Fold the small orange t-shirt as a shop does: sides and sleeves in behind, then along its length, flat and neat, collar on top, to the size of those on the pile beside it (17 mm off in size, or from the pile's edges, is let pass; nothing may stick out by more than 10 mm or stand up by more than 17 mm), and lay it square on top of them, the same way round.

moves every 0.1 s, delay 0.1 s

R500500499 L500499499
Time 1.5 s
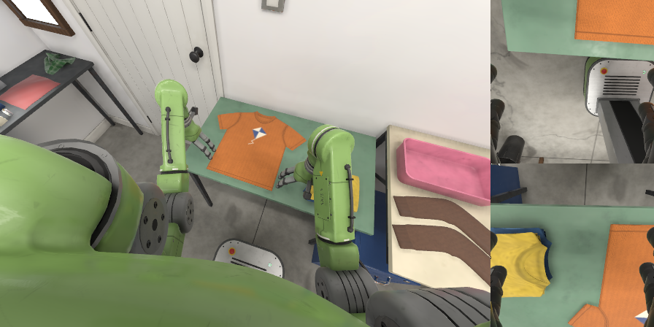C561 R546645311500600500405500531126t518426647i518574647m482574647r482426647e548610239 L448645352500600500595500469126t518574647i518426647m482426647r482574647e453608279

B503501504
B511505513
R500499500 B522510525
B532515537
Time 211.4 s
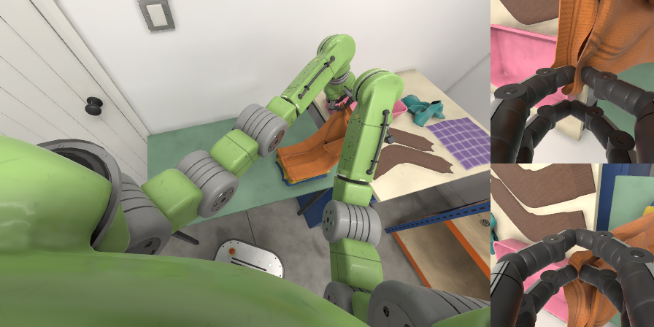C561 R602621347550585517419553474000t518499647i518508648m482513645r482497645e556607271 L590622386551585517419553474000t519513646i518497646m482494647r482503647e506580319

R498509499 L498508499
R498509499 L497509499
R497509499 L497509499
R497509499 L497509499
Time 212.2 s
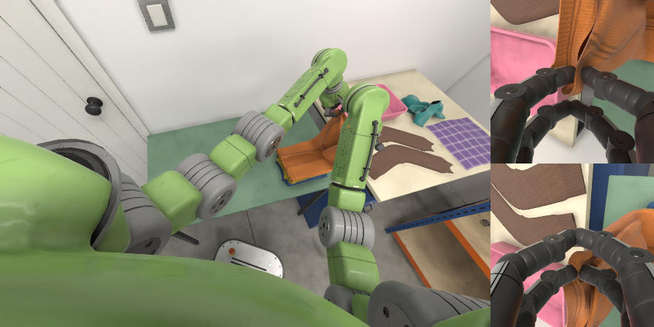C561 R601630347550585517419553474000t518499647i518508648m482513645r482497645e555612269 L588630386551585517419553474000t519513646i518497646m482494647r482503647e505585318

R491509497 L491508497
R489508497 L488508496
R487508496 L487508496
R485509495500501500500 L486509495500501500500
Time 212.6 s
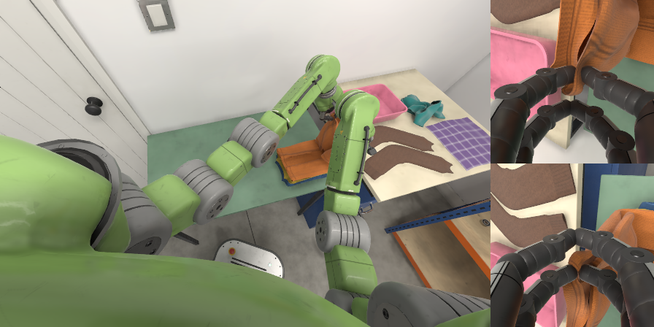C561 R597634346550585517419553474000t518499647i518508648m482513645r482497645e553614267 L584635385551585517419553474000t519513646i518497646m482494647r482503647e502591316

R485509495 L486509495
R486510495 L486509495
R487511496 L487510495500500501500
R487511496500500501500 L487511495
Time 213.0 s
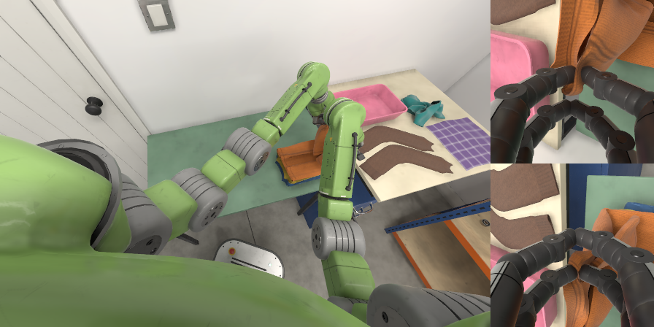C561 R591639345550585516419553475000t518499647i518508648m482513645r482497645e551617264 L579639383550585516419553475000t519513646i518497646m482494647r482503647e498597314

R487512495 L486512496
R486512495 L486512495500500501500
R486512495 L486512495
R486513494500500501500 L486512495
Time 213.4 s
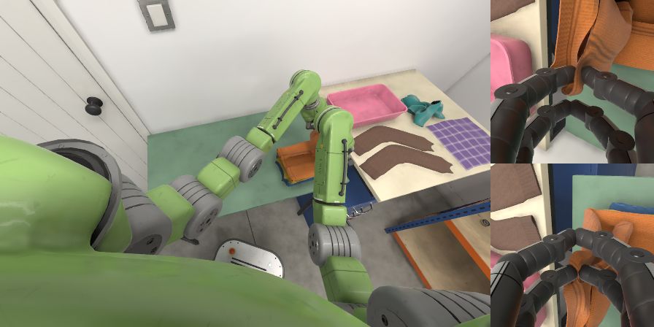C561 R585644343550585516418552475000t518499647i518508648m482513645r482497645e549620261 L573645382549585516418552475000t519513646i518497646m482494647r482503647e494602312

R486513494 L486513495500501501500
R486512495500501501500 L487512495
R486513495 L487512495
R487513495500500501500 L487512495499500501500
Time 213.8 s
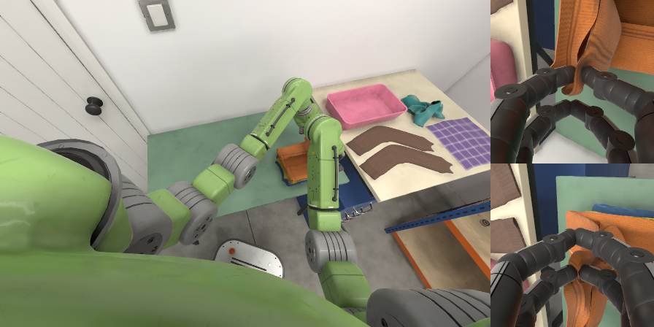C561 R579650341549586516417551476000t518499647i518508648m482513645r482497645e548622258 L567650380549586516418551476000t519513646i518497646m482494647r482503647e490607309

R488511496 L488511495
R488510496500500501500 L488510496
R488510495 L488511496500500501500
R489510495499500501500 L488510496
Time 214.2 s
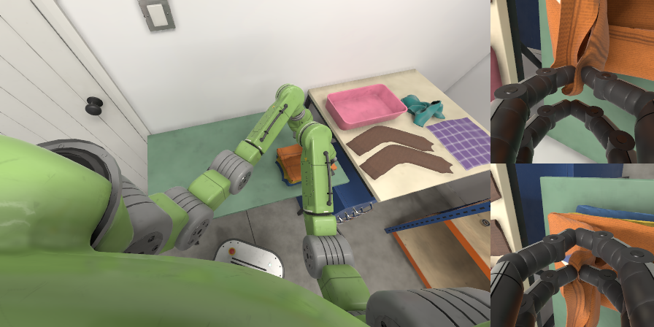C561 R574655340548587516417550476000t518499647i518508648m482513645r482497645e547624256 L562656378547587515417550475000t519513646i518497646m482494647r482503647e487611307

R490510496 L489509496
R489509496 L490509496
R489509496500500501500 L490509496500500501500
R490508496 L490508496
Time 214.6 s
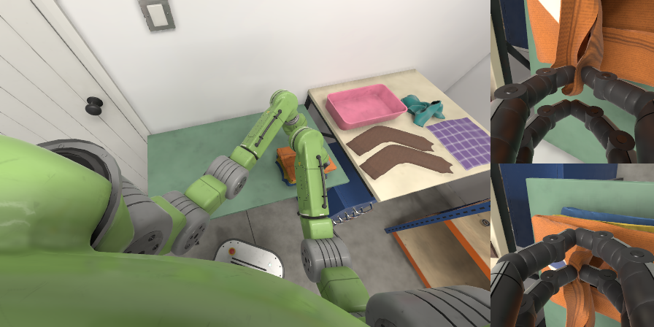C561 R570660338547587515416549475000t518499647i518508648m482513645r482498645e546625254 L558660377547587515416549475000t519513646i518497646m482494647r482503647e484614305

R491508496 L491508496
R491507496 L492508496
R492507497500500501500 L492507497499500501500
R492506497 L492506497
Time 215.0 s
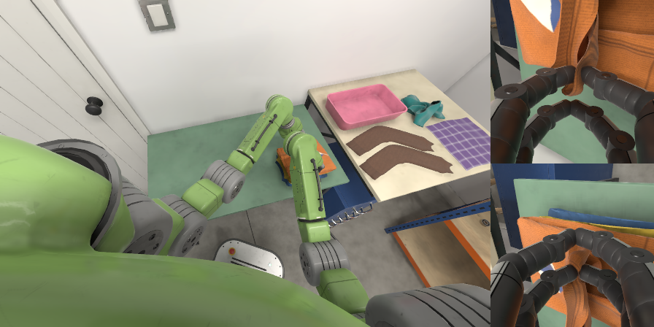C561 R566663337546588515416548476000t518499647i518508648m482513645r482498645e545627253 L554663376546588515416548475000t519513646i518497646m482494647r482503647e482616303

R493506497 L492506497
R493506497 L493505497
R493505497 L494505497
R494504497500500501500 L494504497
